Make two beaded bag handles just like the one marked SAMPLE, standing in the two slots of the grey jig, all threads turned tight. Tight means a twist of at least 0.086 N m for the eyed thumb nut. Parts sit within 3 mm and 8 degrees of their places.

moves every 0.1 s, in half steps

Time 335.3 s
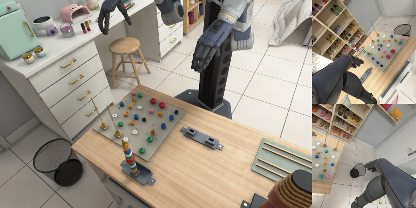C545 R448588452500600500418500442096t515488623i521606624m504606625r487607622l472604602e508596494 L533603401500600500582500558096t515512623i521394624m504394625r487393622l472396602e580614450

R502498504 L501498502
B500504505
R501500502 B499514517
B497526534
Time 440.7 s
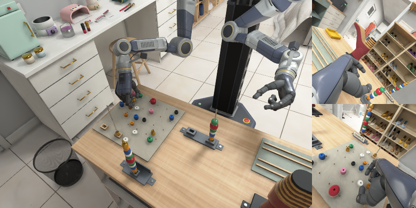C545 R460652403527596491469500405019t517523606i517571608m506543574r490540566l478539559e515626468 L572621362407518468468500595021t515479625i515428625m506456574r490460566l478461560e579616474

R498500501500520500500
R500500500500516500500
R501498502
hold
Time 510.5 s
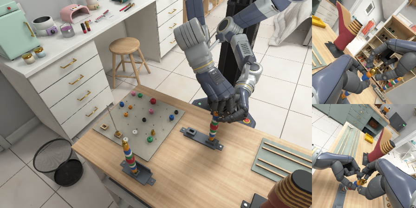C545 R533616352499600499570500428022t515528624i524566626m506565625r490540566l479539559e530600436 L534625353407518468468500595005t516466624i516437625m507455563r490457556l478459551e573612472

R499498503502410499500
R499498503500422500500t500505500i500494500m500495500
R500498504499438498500
R502498504500460500500t500505500i500494500m500495500
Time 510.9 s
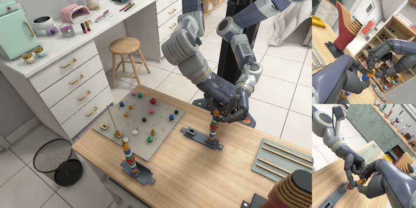C545 R533615352500600500597500475014t515532624i524561626m506561625r490540566l479539559e522583428 L534625353407518468468500595005t516466624i516437625m507455563r490457556l478459551e573612472

R502498504500484500500t500504500i500494500m500495500
Rt500499500i500494500m501495500
Rt500501500i499498500m500499500
Rt500507498i499498499m500499499r500500499
Rt501513496i499496498m500497498r500500497l500500497
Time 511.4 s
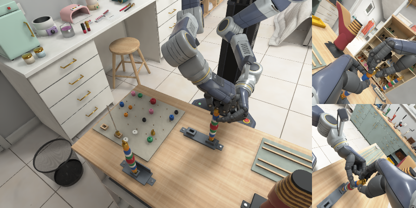C545 R533615353500600500598500478011t515532625i524558626m506559626r490540566l479539559e521579427 L534625353407518468468500595005t516466624i516437625m507455563r490457556l478459551e573612472

R501498502500510500500t501515495i499494497m500495497l501500497
R501498502500530500500i499493497m500494497r500500497
R501498502500552500500m499493497r500500497l501501498
R503498503500572500500t502513496i498493498r500500497l501500498e538580530
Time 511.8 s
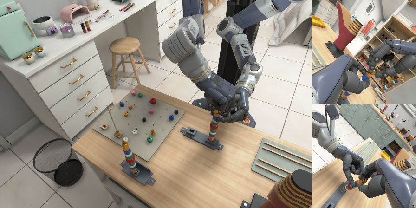C545 R533615352500600500590500457009t515534624i525557625m506559625r490540562l479540556e524589430 L534625353407518468468500595005t516466624i516437625m507455563r490457556l478459551e573612472

R503498503500584500500r500500497l500500498
R502498504500590500500r500500497l500500498
R501498502501594502500
R503498501501596502500r500501497l500501498
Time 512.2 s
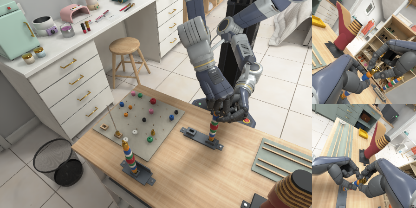C545 R533615353500600500543500410008t515534624i524557626m506558625r490540559l479540553e533604439 L534625353407518468468500595005t516466624i516437625m507455563r490457556l478459551e573612472

R503498501500596500500
R503498501500594500500
R503498501501594502500r499501499l500501499e543496504
R503498501501594502500
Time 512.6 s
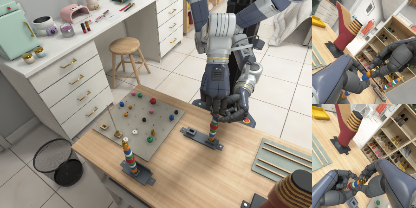C545 R533615353501600500471500404008t515534624i524557626m506558625r490541557l478541552e542607442 L534625353407518468468500595005t516466624i516437625m507455563r490457556l478459551e573612472

R503498501501596502500
R501498502501596502500r500502499
R501498502501594502500
R503498501500590500500
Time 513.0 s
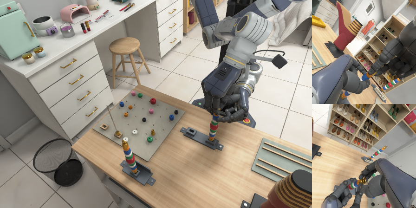C545 R534615353500600500415500448008t515534624i524557626m506558625r490543556l478542551e549598438 L534625353407518468468500595005t516466624i516437625m507455563r490457556l478459551e573612472

R501498502500584500500
R501498502500568500500
R502498504500550500500t501509497i499495498m500496498
R500496504500526500500t500503499i500499499m500499499
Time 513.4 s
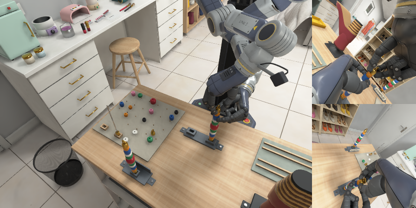C545 R534615352500600500400500498009t515534624i524557626m506558625r490543556l478542551e550580430 L535625353407518468468500595005t516466624i516437625m507455563r490457556l478459551e573612472

Rt500499500i500501500m500501500
Rt500498500i500502500m500502500
Rt500497500i500503500m500503500
Rt500496500i500505500m500504500
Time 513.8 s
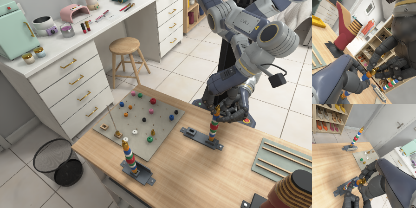C545 R534615353500600500400500501014t515532624i524560626m506561625r490543556l478542551e550578429 L535625353407518468468500595005t516466624i516437625m507455563r490457556l478459551e573612472

Rt500496500i500507500m500505500r500499502l500498504
Ri499505500r500498506l500499503
Rt500499500i499502500m501502500r500499504l501498506
Rr500497504l501499504
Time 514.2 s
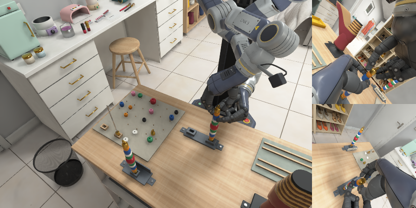C545 R534615352500600500400500501023t515528624i524566626m506566625r490541560l478540555e550578429 L535625353407518468468500595005t516466624i516437625m507455563r490457556l478459551e573612472

Ri500499500r500498504l501499504
hold
hold
R501500502500480500500r500501501l500500501
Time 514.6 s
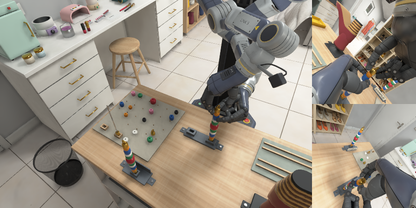C545 R534615352500600500400500501023t515528624i524566626m507566625r490539564l479539559e550578429 L535625353407518468468500595005t516466624i516437625m507455563r490457556l478459551e573612472

R501500502500458500500r500501501
R500500504500436500500r500501501
R497498503500420500500r500500501
R499500503500412500500r500500501
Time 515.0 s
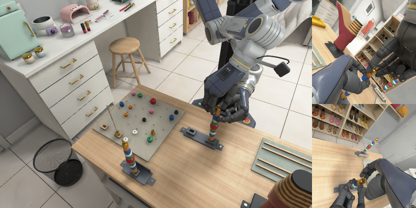C545 R534615352500600500410500456023t515528624i524565626m507566625r490540565l479539560e549595436 L535625353407518468468500595005t516466624i516437625m507455563r490457556l478459551e573612472

R499498503500408500500
R497498503500406500500
R499498503498406501500
R499500503498406501500
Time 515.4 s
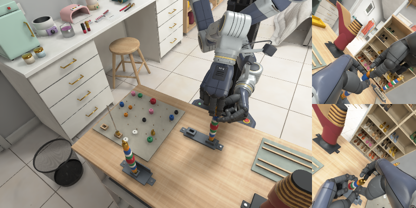C545 R534615353500600500462500408023t515528624i524565626m507566625r490540566l479539560e543607442 L534625353407518468468500595005t516466624i516437625m507455563r490457556l478459551e573612472

R499500503500404500500
R498498501500404500500
R498498501499406498500e464474476
R499500503501406497500
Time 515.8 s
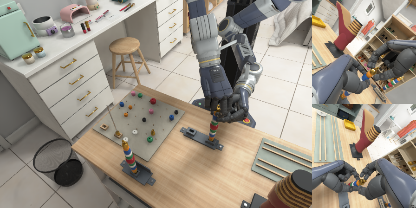C545 R533615353499600500533500406023t515528624i524565626m507566625r490540566l479539560e535605440 L534625353407518468468500595005t516466624i516437625m507455563r490457556l478459551e573612472

R501500502502404499500
R499498503500408500500
R499498503500412500500i500498500m500499500
R500498504502424499500t500505500i500494500m500495500
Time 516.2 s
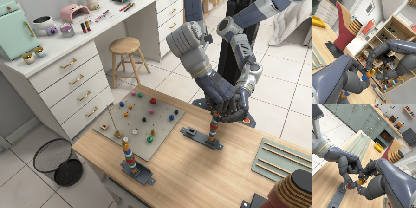C545 R533616352499600500586501450022t515528624i524565626m507566625r490540566l479539560e525591432 L534625353407518468468500595005t516466624i516437625m507455563r490457556l478459551e573612472

R502496504501440497500
R501498502499462498500i500494500m500495500
Rt500504500i500494500m500495500
Rt500499500i500498499m500495500
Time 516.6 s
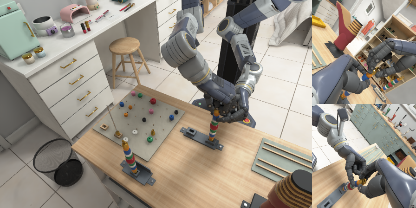C545 R533615352500600500598500478013t515532625i524559626m507560625r490540566l479539560e521579427 L534625353407518468468500595005t516466624i516437625m507455563r490457556l478459551e573612472

R502498504500500500500t500502500i500497499m500499500
Rt501508497i499496498m499498498r500500499l500500499
Rt501513496i499494498m499497497r500500497l501500497
R501500502500512500500t501510497i499495499m500497498
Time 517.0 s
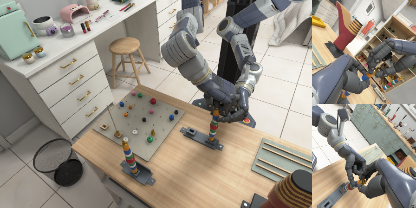C545 R533615353500600500598500478010t515533624i524558625m506559625r490540565l479539559e521579427 L534625353407518468468500595005t516466624i516437625m507455563r490457556l478459551e573612472

R501498502498532501500m500496499r500500497l501501497
R502498504498556501500r500500497l501500497
R502500504500574500500i499495498m500495498r500500497l501500498
R501500502500584500500t501511497i499494498r500500497l500500498e542572535
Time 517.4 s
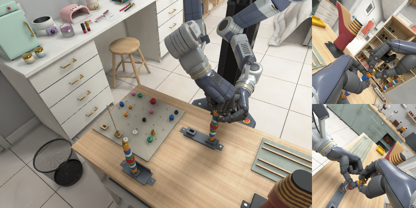C545 R533615353500600500582500442010t515533624i524557626m506559625r490540561l480539555e526594433 L534625353407518468468500595005t516466624i516437625m507455563r490457556l478459551e573612472

R501500502500590500500t501512496m500494497r500500497l500500498
R501500502500594500500i498494498l500500498
R501498502501596502500t502512496r500501498l500501498
R501498502503596501500
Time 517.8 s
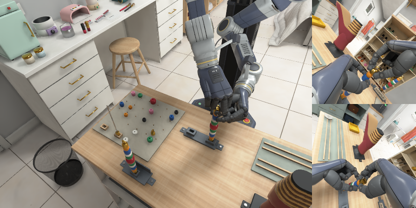C545 R533615353500600500524500403010t515533624i524557626m507559625r491540558l479540553e536606441 L534625353407518468468500595005t516466624i516437625m507455563r490457556l478459551e573612472

R503500501500594500500
R503498501500594500500r499501499l500501499
R501498502500596500500
R501500502501596502500
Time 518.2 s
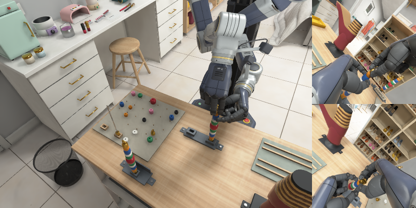C545 R533615353501600500453500412010t515533624i524557626m507559625r490541557l478541551e543606442 L534625353407518468468500595005t516467624i516438625m507455563r490457556l478459551e573612472

R501498502501596502500r500502499l500501499
R501498502500594500500
R501498502500590500500
R502498504500582500500
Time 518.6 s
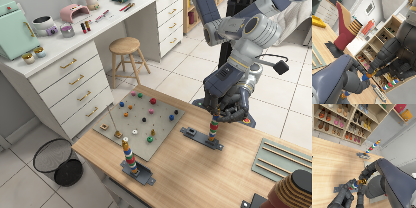C545 R534616352500600500406500465010t515533624i524557626m507559625r490543556l478542550e549593435 L535625353407518468468500595005t516467624i516438625m507455563r490457556l478459551e573612472

R502498504500566500500
R500498504500548500500t501508498i499496498m500496498
R500498504500524500500t500502500i500499500m500499500
Rt500499500i500501500m500501500
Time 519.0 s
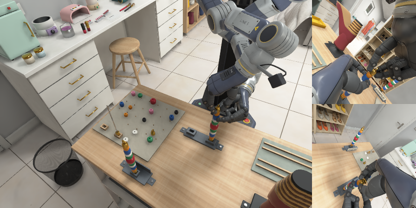C545 R534615353500600500400500501011t515533624i524558626m507559625r490543556l478542550e550578429 L535625353407518468468500595006t516467624i516438625m507455563r490457556l478459551e573612472

Rt500498500i500502500m500503500
Rt500497500i499503500m500504500
Rt500496500i500505500m500504500r500499501l500500501
Ri500507499m500503500r500498504l500498504
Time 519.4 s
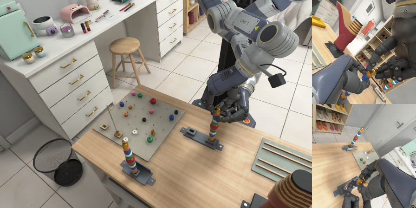C545 R534615353500600500400500501018t515529624i524562626m507564625r490543556l478542551e550578429 L535625353407518468468500595005t516467624i516438625m507455563r490457556l478459551e573612472

Rt500499500i500505499l501497504
Ri500502500r500499507l500499503
Rl500500502
Rr500500504l500500502
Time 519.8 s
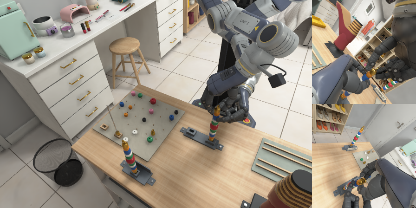C545 R534615353500600500400500501022t515528624i524566626m507565625r490541563l478540555e550578429 L535625353407518468468500595005t516467624i516438625m507455563r490457556l478459551e573612472

Rr500500502
Rr500500502l501500502
hold
Rl500500502
R501498502500494500500l500500502
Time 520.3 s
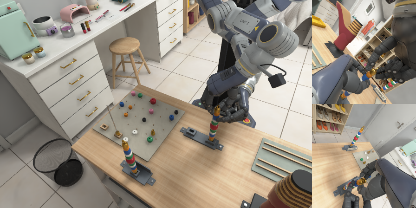C545 R534615353500600500400500500022t515528624i524566626m507565625r490541566l478540558e550578429 L535625353407518468468500595005t516467624i516438625m507455563r490457556l478459551e573612472

R501500502500476500500
R499500503500454500500
R500500504500434500500l501499501
R500500504500420500500e495584541
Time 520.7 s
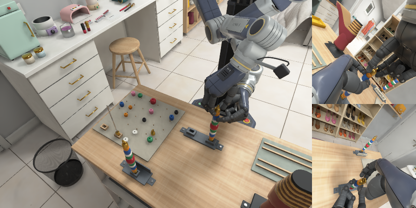C545 R534616353500600500408500461022t515528624i524566626m507565625r490541566l479539560e550592434 L535625353407518468468500595005t516467624i516438625m507455563r490457556l478459551e573612472

R499498503500410500500
R499498503500406500500
R497498503498406501500
R497498503498406501500
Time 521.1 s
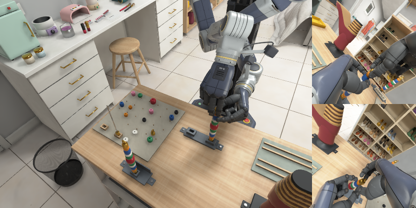C545 R534615353500600500457500410022t515528624i524566626m507565625r490541566l479539560e545606442 L534625353407518468468500595005t516467624i516438625m507455563r490457556l478459551e573612472

R498498501500406500500
R500500500500404500500
R499498503500404500500
R499498503501406497500
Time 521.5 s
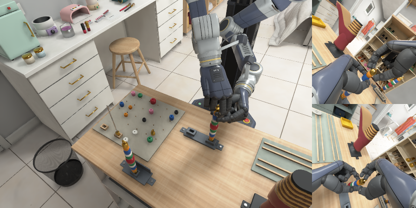C545 R533615353499600500528500404022t515528624i524566626m507565625r490541566l479539560e537607441 L534625353407518468468500595005t516467624i516438625m507455563r490457556l478459551e573612472

R501498502501406497500
R501498502500404500500
R499498503500408500500e459430458
R499498503502412499500t500502500i500497500m500498500
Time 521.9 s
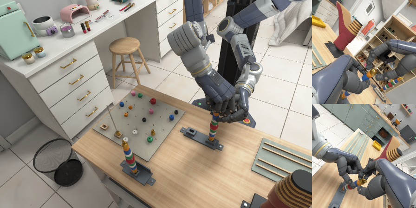C545 R533616353499600500584501446022t515528624i524566626m507565625r490541566l479539560e528595433 L534625353407518468468500595005t516467624i516438625m507455563r490457556l478459551e573612472

R502498504501426497500t500505500i500494500m500495500
R500498504499444498500i500494500
R500498504500468500500t500504500i500494500m500495500
Rt500504500i500494500m499495500
